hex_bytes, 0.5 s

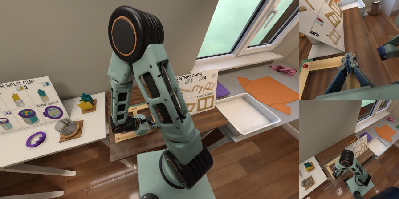R 55 595 280, 70 66 28, 37 0 -93, 0. Base. Camera 643, 0 77 64, 100 0 0

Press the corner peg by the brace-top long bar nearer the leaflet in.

92F7686D3800800800FFF800800800
